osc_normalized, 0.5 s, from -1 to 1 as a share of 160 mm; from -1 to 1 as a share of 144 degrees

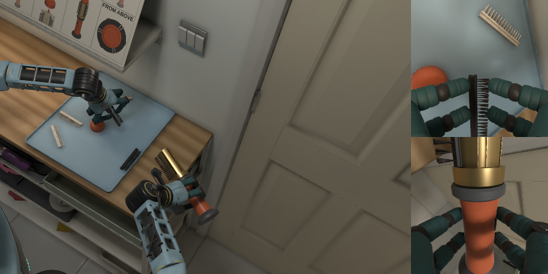R 585 -28 84, 75 2 -66, 66 -5 75, 34, tips 18 -25 130, 19 25 130, -19 24 130, -19 -24 131. L 522 366 57, 38 10 -92, 92 1 39, 17, tips 19 16 109, 19 -17 108, -19 -17 108, -19 16 108. Base. Camera 178 -460 1213, 40 42 -81, 84 -53 13

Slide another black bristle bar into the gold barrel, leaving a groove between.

[-0.094, 0.102, 0.043, 0.011, 0.163, -0.011, 0.66, 0.000, 0.000, 0.000, 0.000, 0.000, 0.000, 0.000, 0.000, 0.000, 0.000, 0.000, 0.000, 0.374, -0.589, 0.303, 0.028, -0.069, -0.041, 0.96, 0.000, 0.000, 0.000, 0.000, 0.000, 0.000, 0.000, 0.000, 0.000, 0.000, 0.000, 0.000, 0.000, 0.000, 0.000]
